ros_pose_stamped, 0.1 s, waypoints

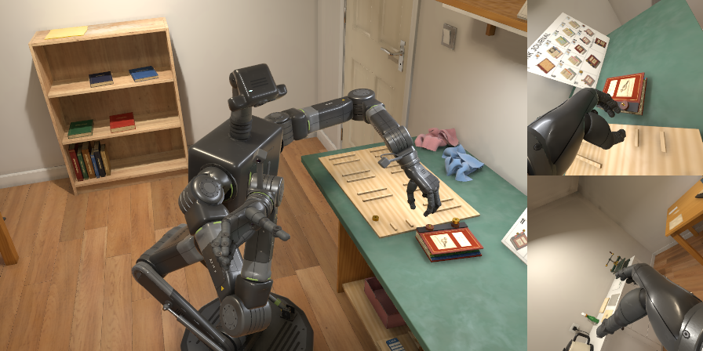R 381 -480 391, 78 -62 4, -62 -78 0, 96, tips 15 -12 123, 21 106 124, 4 106 125, -13 107 122, -28 104 102. L 549 206 80, 1 0 -100, -96 28 -1, 32, tips 15 -23 124, 24 -70 125, 6 -71 125, -10 -40 66, -22 -39 59. Base. Camera 758 -1066 955, -44 74 -51, 88 48 -6
right_pose: {position: {x: 0.3809, y: -0.4802, z: 0.3906}, orientation: {x: 0.654, y: -0.229, z: 0.680, w: 0.239}}
right_gripper: {position: 0.0960}
right_thumb: {thumb_x: 0.0149, thumb_y: -0.0120, thumb_z: 0.1231}
right_index: {index_x: 0.0211, index_y: 0.1056, index_z: 0.1242}
right_middle: {middle_x: 0.0039, middle_y: 0.1062, middle_z: 0.1253}
right_ring: {ring_x: -0.0126, ring_y: 0.1067, ring_z: 0.1216}
right_little: {little_x: -0.0281, little_y: 0.1044, little_z: 0.1022}
left_pose: {position: {x: 0.5495, y: 0.2061, z: 0.0799}, orientation: {x: -0.601, y: 0.799, z: -0.003, w: 0.003}}
left_gripper: {position: 0.0320}
left_thumb: {thumb_x: 0.0147, thumb_y: -0.0235, thumb_z: 0.1244}
left_index: {index_x: 0.0239, index_y: -0.0704, index_z: 0.1252}
left_middle: {middle_x: 0.0062, middle_y: -0.0705, middle_z: 0.1255}
left_ring: {ring_x: -0.0101, ring_y: -0.0399, ring_z: 0.0661}
left_little: {little_x: -0.0215, little_y: -0.0389, little_z: 0.0595}
base: {forward: 0.0000, left: 0.0000, turn_left: 0.000}

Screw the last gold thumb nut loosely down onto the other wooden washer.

right_pose: {position: {x: 0.3809, y: -0.4805, z: 0.3905}, orientation: {x: 0.654, y: -0.229, z: 0.680, w: 0.239}}
left_pose: {position: {x: 0.5199, y: 0.2011, z: 0.0759}, orientation: {x: -0.721, y: 0.693, z: -0.001, w: 0.001}}
left_gripper: {position: 0.0323}
left_thumb: {thumb_x: 0.0141, thumb_y: -0.0246, thumb_z: 0.1246}
left_index: {index_x: 0.0239, index_y: -0.0707, index_z: 0.1251}
left_middle: {middle_x: 0.0062, middle_y: -0.0707, middle_z: 0.1256}
left_ring: {ring_x: -0.0102, ring_y: -0.0399, ring_z: 0.0661}
left_little: {little_x: -0.0213, little_y: -0.0388, little_z: 0.0595}
base: {forward: -0.0001, left: -0.0001, turn_left: -0.001}
